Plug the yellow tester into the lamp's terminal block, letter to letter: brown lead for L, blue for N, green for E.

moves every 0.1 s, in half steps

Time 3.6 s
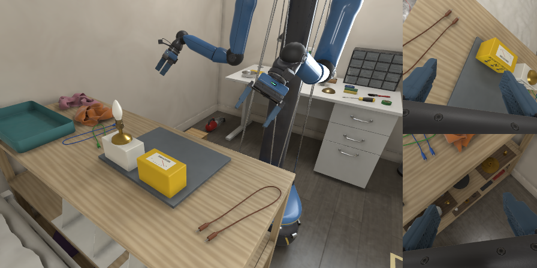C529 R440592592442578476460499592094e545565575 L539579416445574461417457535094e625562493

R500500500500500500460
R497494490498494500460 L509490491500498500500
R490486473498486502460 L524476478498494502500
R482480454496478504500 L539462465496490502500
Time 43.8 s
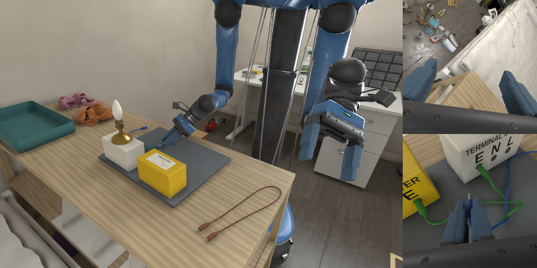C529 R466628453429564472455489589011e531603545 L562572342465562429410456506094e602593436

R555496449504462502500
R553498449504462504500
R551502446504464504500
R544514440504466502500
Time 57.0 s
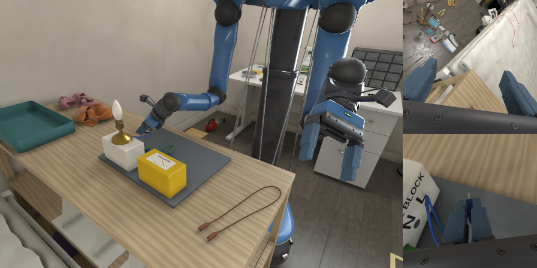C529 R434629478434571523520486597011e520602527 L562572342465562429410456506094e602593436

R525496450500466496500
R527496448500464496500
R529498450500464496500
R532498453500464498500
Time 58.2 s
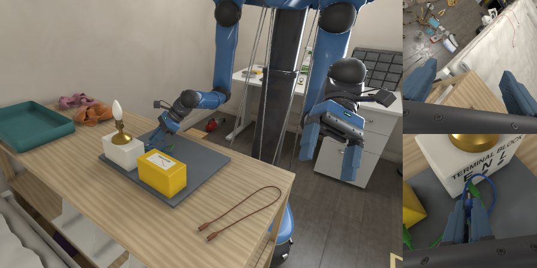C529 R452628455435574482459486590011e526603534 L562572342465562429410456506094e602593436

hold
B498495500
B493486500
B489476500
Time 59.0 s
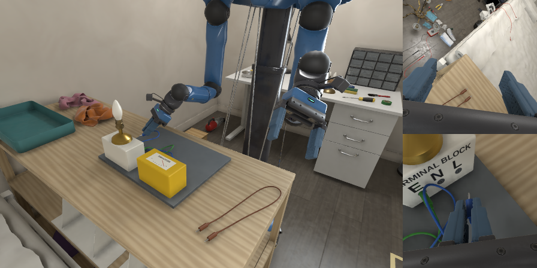C529 R439628477435574482460486591011e516603553 L550572363465562429410456506094e591593454

B480458499
B482461500
B484466500
B487473499
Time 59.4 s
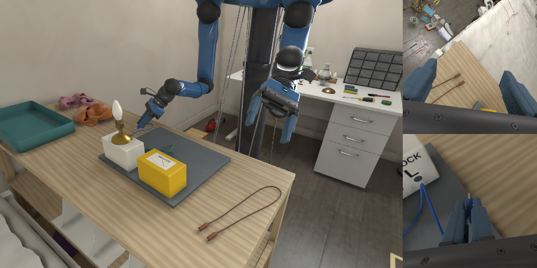C529 R430628493435574482460486591011e507603569 L540572379465562429410456506094e582593471

B491481499
B496491500
hold
hold
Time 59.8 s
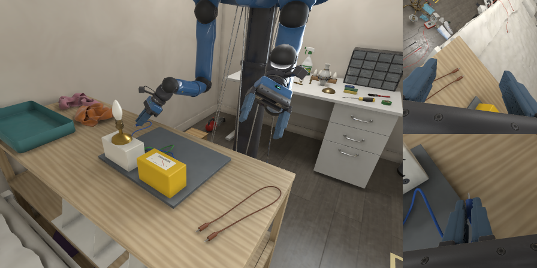C529 R428628496435574483460486591011e504603575 L539572382465562429410456506094e579593476

hold
hold
hold
R505500488496492502500
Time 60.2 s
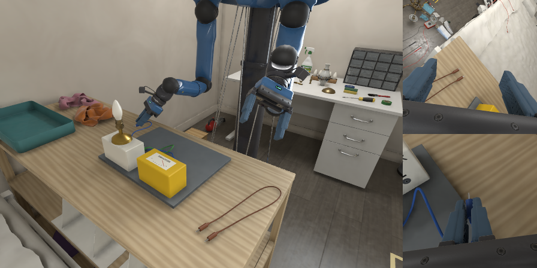C529 R429628496435574482459486590011e504603574 L539572382465562429410456506094e579593476

R513500471494484503500
R520498458494478503500
R525500448491472505500
R525500444491470507500
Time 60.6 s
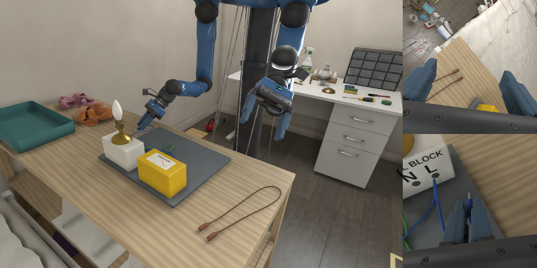C529 R433628485437570466444489582011e505603576 L539572382465562430410456506094e579593476

R525500446493468509500
R525500446495468512500
R525504446497470512500
R515514445499474510500
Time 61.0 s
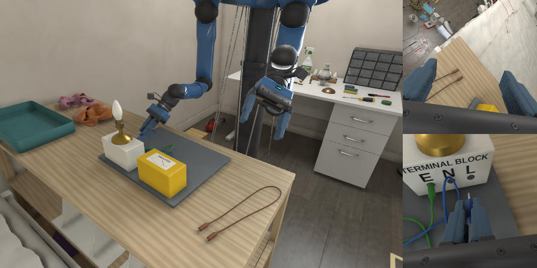C529 R438628473441563450428486567011e505603576 L539572382465562429410456506094e579593476

R503524446501480510500
R492528457
R484528472500496502500
R489516487
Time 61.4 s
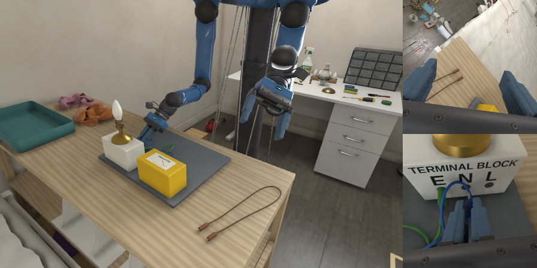C529 R436635465442561446424482562011e503603570 L539572382465562430410456506094e579593476

hold
hold
hold
hold
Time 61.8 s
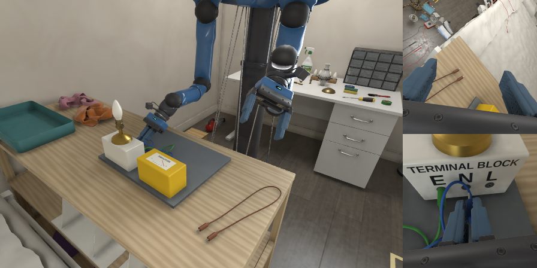C529 R437635465442561446423483562011e502603570 L539572382465562430410456506094e579593476

R512498523500510500500
R524494548500518500500
R530492563500524500500
R530490571500528500500
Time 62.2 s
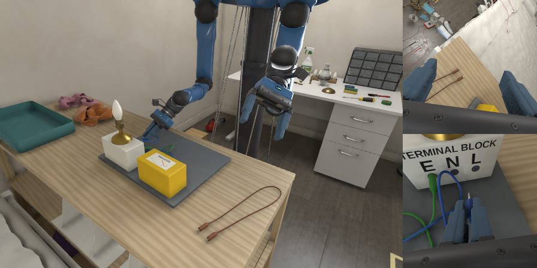C529 R442633476435561455433483572011e506603576 L539572382465562430410456506094e579593476

R525492573500528500500
R519494572500528500500
R515494574500528500500
R511494571502528500500
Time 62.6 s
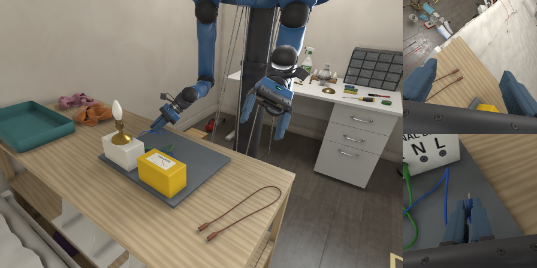C529 R446632492427561469450483585011e508603586 L539572382465562430410456506094e579593476

R506496563502524500500
R502498548500520500500
R499500528
hold
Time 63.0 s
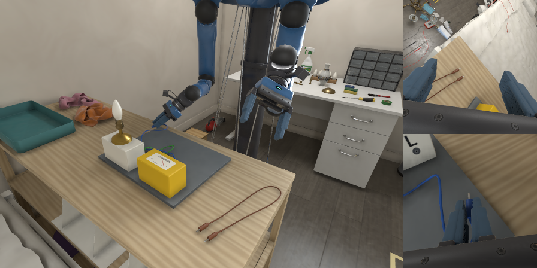C529 R447632501424561478460483590011e509603591 L539572382465562430410456506094e579593476

hold
hold
hold
hold
R509484515500494500500
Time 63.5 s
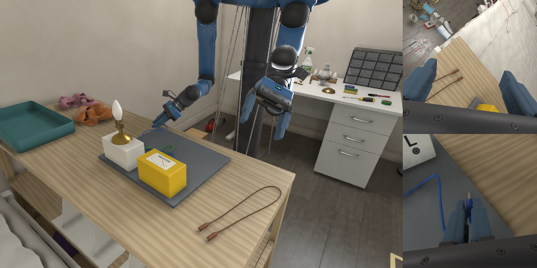C529 R447631501424561477459483590011e509603591 L539572382465562430410456506094e579593476

R518466528500488500500
R519458532500482500500
R516456528500478500500
R503464512500476500500
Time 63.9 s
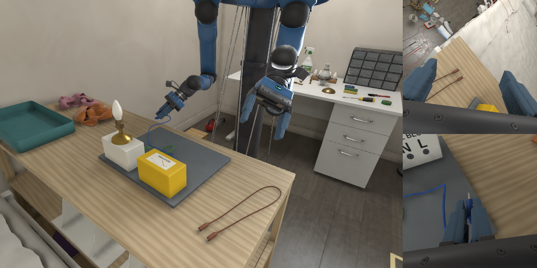C529 R450622507429562466446483583011e512600602 L539572382465562429410456506094e579593476

R489476489500476500500
R477492464500478500500
R469504445500480502500
R470516437500484502500
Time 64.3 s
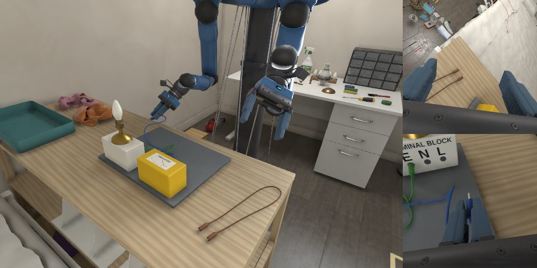C529 R445621498435561455434482573011e514601598 L539572382465562430410456506094e579593476

R474520437498488500500
R480522436498490500500
R484524434500492500500
R490526435500492500500
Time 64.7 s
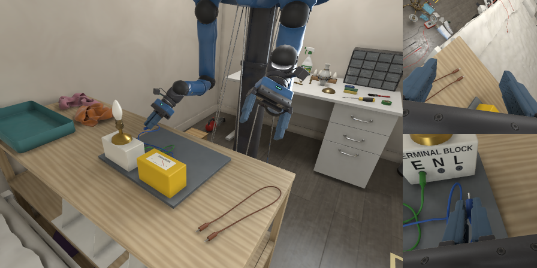C529 R440627483438561451429483568011e510603586 L539572382465562429410456506094e579593476

R492528433500492500500
R492528433500494500500
R492526437500494498500
R487522447500492498500
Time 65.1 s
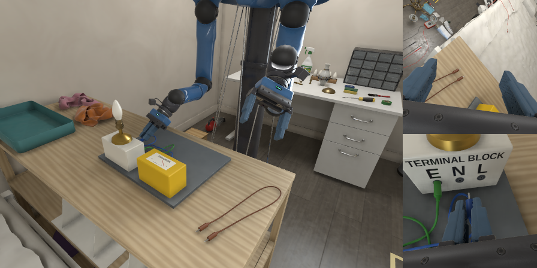C529 R438633469441562448425483564011e505603574 L539572382465562430410456506094e579593476

R484518460500492500500
R490510479
hold
R500498500
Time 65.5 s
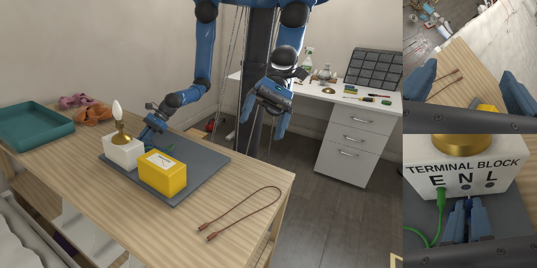C529 R436635465442562446423483562011e502603569 L539572382465562430410456506094e579593476

hold
hold
R498498496
R497498492
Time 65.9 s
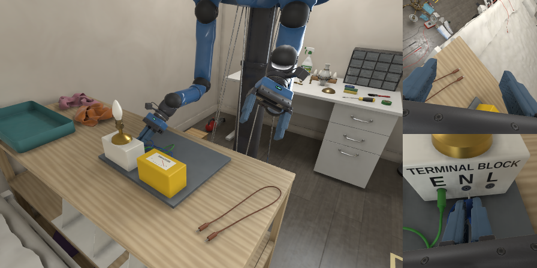C529 R436635464442561446424483562011e502603569 L539572382465562430410456506094e579593476

R497500492
R497500492
R495500491
R493500491
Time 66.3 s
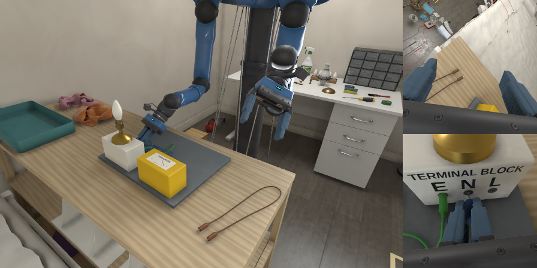C529 R435635462442561446424483562011e501603567 L539572382465562430410456506094e579593476

R493500491
R493498493
R491498491
R489500489
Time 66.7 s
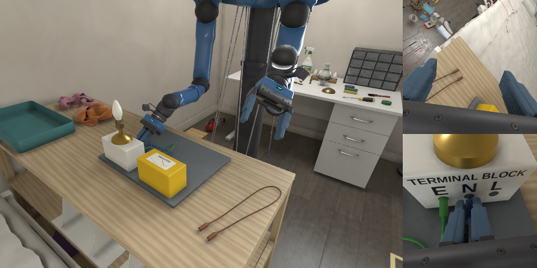C529 R434635461443562446423483562011e500602565 L539572382465562429410456506094e579593476

R489500489
R489500489
R485500487
R483500484
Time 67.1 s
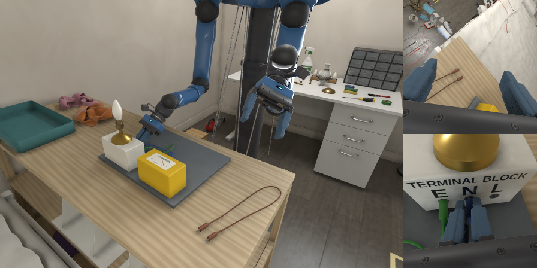C529 R433635460443562447423483562011e500602564 L539572383465561429410456506094e579593476

R485500485
hold
R493498493
R496498498
R500498500
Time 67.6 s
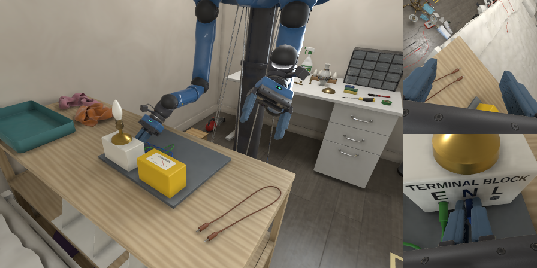C529 R433635459443562447423483562011e499602563 L539572382465562429410456506094e579593476

R502498504
R502498504
hold
hold
R502498502
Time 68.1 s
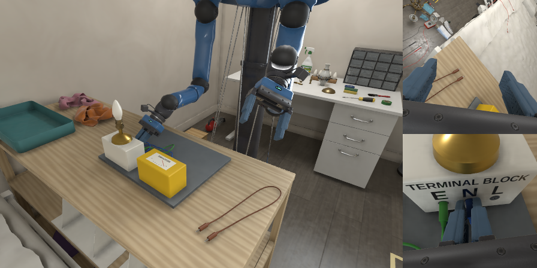C529 R433635459443562446423483562011e500602564 L539572382465562430410456506094e579593476

hold
R502498502
hold
R502498502500500500514 L502500502500500500460
L502500500500500500460
L500498500500500500460
hold
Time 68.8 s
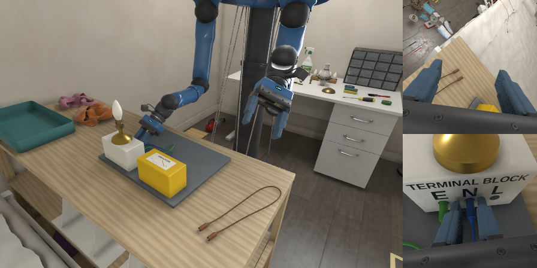C529 R433635460443562446423483562025e500602564 L539572382465562430410456506072e579593476

L500498502500500500460
L500500500500500500473
L500500500
hold
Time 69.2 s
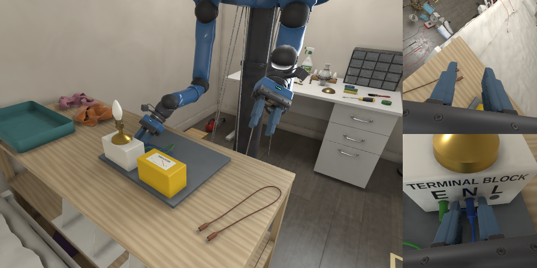C529 R433635460442562446423483562025e500602564 L539572382465562430410456506038e579593476

R502494502 L498506500
R511478509 L486526497496504496500
R520460518 L473548491493508489500
R523442528498502500500 L461566488491510485500
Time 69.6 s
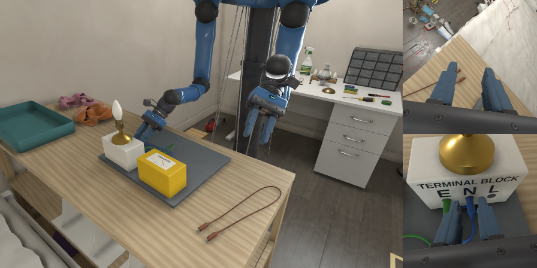C529 R436628463442561446424483562025e501603566 L534580381466561429408462511038e579594479

R519428536496506498505 L455578486489510485500
R504420547494512495500 L453584486489512485500
R489416553492516495500 L451584485490512483500
R481414552492518495500 L451586487490512483500
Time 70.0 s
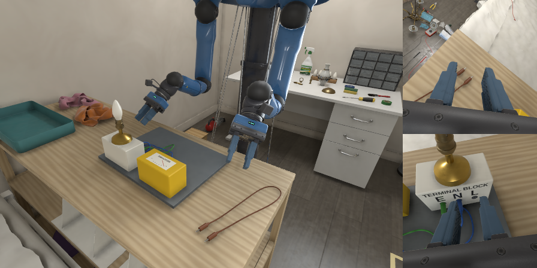C529 R437610473439561449429488570030e503603571 L524599377467560427406475522038e577596484

R475414552490518495500 L451586487490512483500
R473412550490518495500 L453586486488514483500
R473412552492520495500 L453584486488514483500
R473414552492520495500 L453584488490514483500
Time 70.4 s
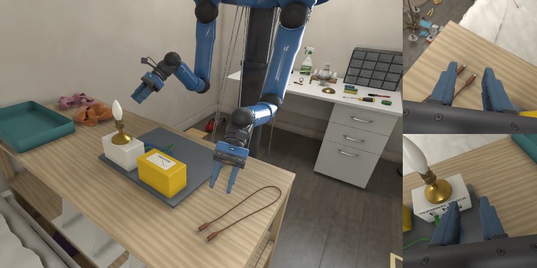C529 R431591485435560453439496579030e501603569 L513618374468559426406490533038e575596485

R473414552490520495500 L455578488489514485500
R473414554490520495500 L465564491491510487500
R475418550490518495500 L476544494495508491500
R480434540492514497500 L488520497
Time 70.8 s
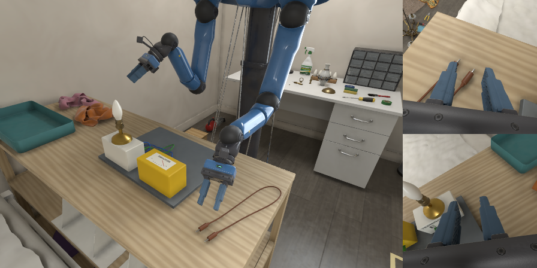C529 R426573496431559458450504587030e495601562 L506631372467557425408500540038e571594482

R485454529496510498500
R493476515498506500500
L502500500
hold
hold
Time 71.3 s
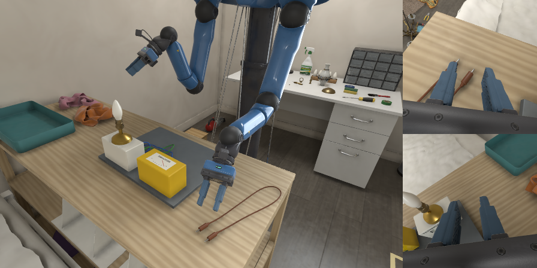C529 R424569499430559459454506588030e492600559 L506631372467557425408500540038e571594482

hold
hold
R498498498 L500498500
L500498498
hold
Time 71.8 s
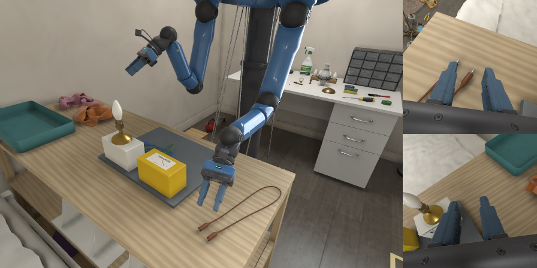C529 R424569498430558459454506588030e492600559 L506631372467557425408500540038e571594482

hold
L497520494498500500500
L491542485
L490554481
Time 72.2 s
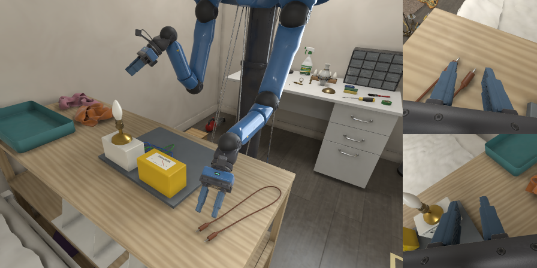C529 R424569498430558459454506588030e492600559 L505637369467557425408500540038e569592480

L492554481
L493542485
L497524492
L500510498
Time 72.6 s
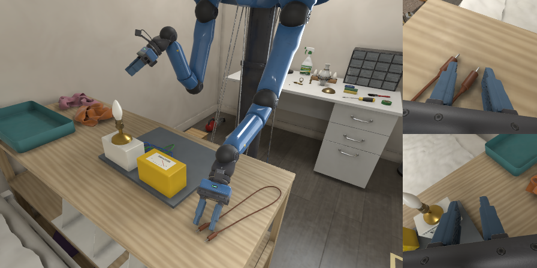C529 R424569498430559459454506588030e492600559 L503645366467557425408500540038e566588474

L500502500500500498500
L500498500
L500500500500500500462
L500500500
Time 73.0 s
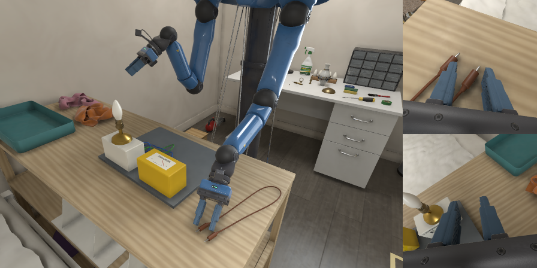C529 R424569498430558459454506588030e492600559 L504646366467557425408501540037e566588474

hold
hold
hold
hold
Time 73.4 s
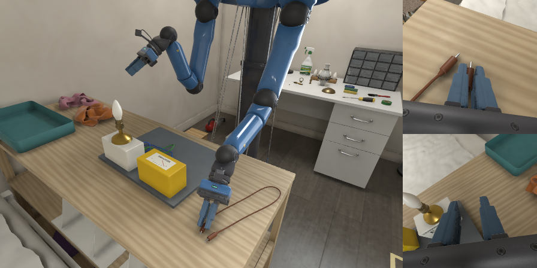C529 R424569498430558459454506588030e492600559 L503645366467557425408501540012e566588474

hold
hold
L503478506
L505458514
L503448536500502500500
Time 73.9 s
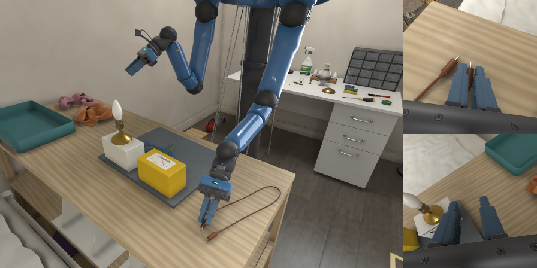C529 R424569498430559459454506588030e492600559 L504641368467557425408501540011e567590477

L500448560500504500500
L496464584500506500500
L493480598500508498500
L493486602500508498500
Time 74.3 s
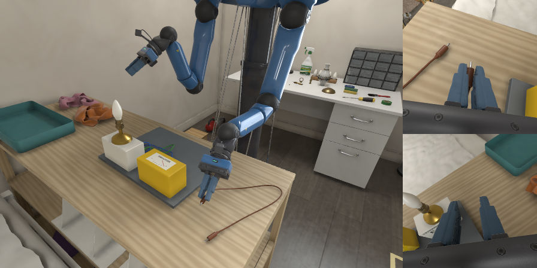C529 R424569498430558459454506588030e492600559 L503633385464557426410501544011e574598491

L491488602502510500500
L488490603502510500500
L486490605502512498500
L476490602502512498500
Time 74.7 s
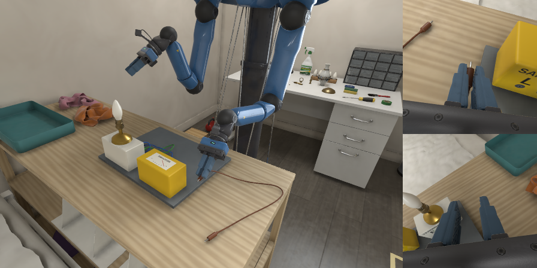C529 R424569498430558459454506588030e492600559 L501630408459559430414501551011e583602505

L465492593502512500500
L451504574502514500500
L443518549502512500500
L451528513502508500500
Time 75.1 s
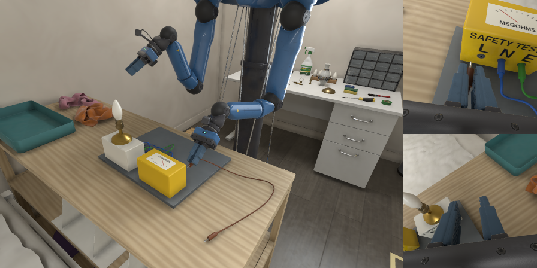C529 R424569499430558459454506588030e492600559 L491630425453559435419501559011e584603509

L469532487
L487520487
L498506496
hold
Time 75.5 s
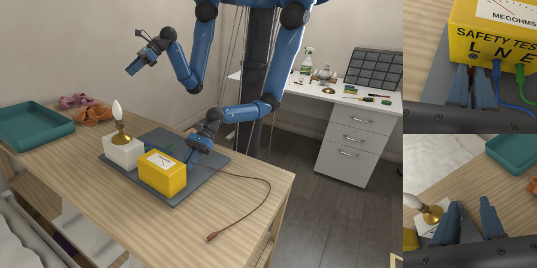C529 R424569498430559459454506588030e492600559 L487635423452560436420500560011e581602506

hold
hold
L496498498
L492498495
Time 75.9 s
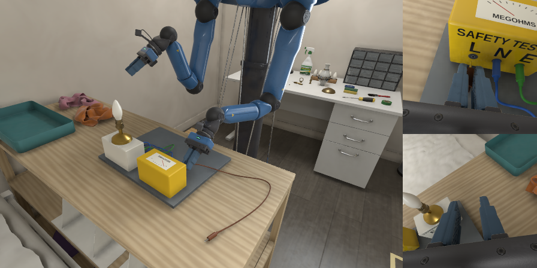C529 R424569498430558459454506588030e492600559 L487635423452560436420500560011e580602506

L493498493
L493500493
L495500493
L495498493
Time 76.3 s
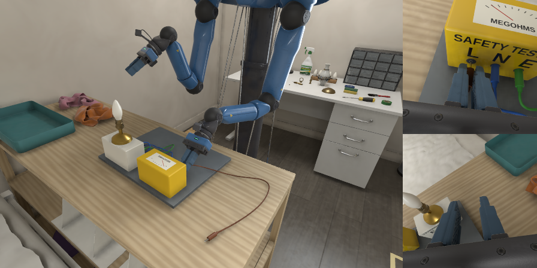C529 R424569498430558459454506588030e492600559 L485635421452560436420500560011e579602505

L495498491
L493498491
L493498489
L491498489500500502500
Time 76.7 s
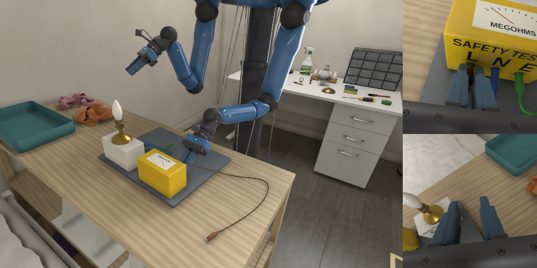C529 R424569499430558459454506588030e492600559 L484635420452560436420500560011e577601504

L491498489
L491498487
L489498485
L488498483
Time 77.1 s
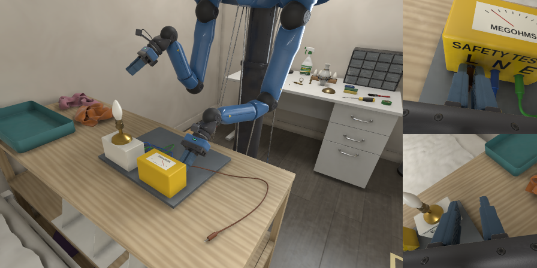C529 R425568499430558459454506588030e492600559 L484635419452561437420500560011e576601503

L488498483
hold
L498500498500500500500
hold
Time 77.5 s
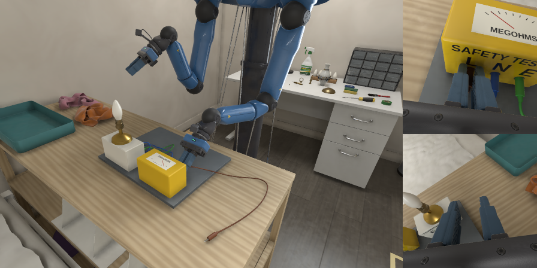C529 R424569499430558459454506588030e492600559 L483635418452561437420500560011e575601502

hold
hold
hold
hold
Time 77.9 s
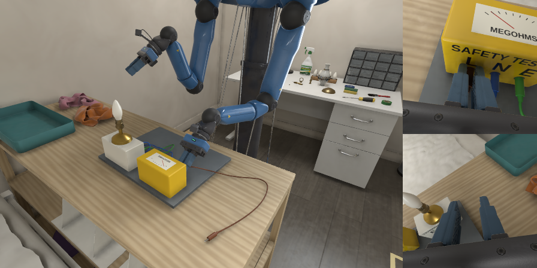C529 R424569499430558459454506588030e492600559 L483635418452561437420500560011e575601502

L498498498498498502500
L500498500
L502498500
L502498502
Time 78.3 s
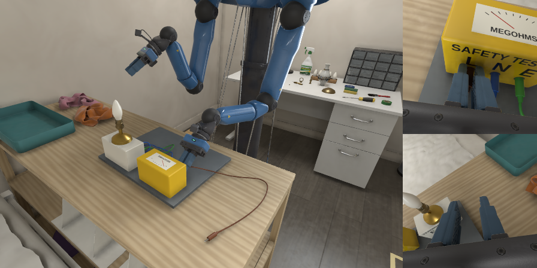C529 R424569498430559459454506588030e492600559 L483635418452560436420500560011e576601503

hold
hold
L502498502500500500514
hold
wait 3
